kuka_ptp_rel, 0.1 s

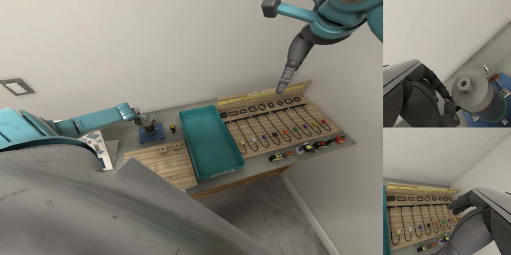R joints 90 5 -63 94 51 -112 73, 458 22 577, 0 0 -100, 100 0 0, 96, tips 15 -12 123, 21 106 124, 4 106 125. L joints -6 56 -16 80 17 -45 73, 362 580 134, 3 1 -100, -67 -74 -2, 1, tips 17 -35 106, 18 -58 108, 7 -44 68. Torso joints 591. Base. Camera 76 41 781, 51 33 -79, 55 -84 0

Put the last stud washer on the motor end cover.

L: PTP_REL {A1 -0.05, A2 0.07, A3 0.04, A4 0.11, A5 0.05, A6 -0.06, A7 0.01}
L: GRIP(2.2)
L: SET_thumb({thumb_x 0.0, thumb_y 1.0, thumb_z 0.0})
L: SET_index({index_x 0.0, index_y -1.0, index_z 0.0})
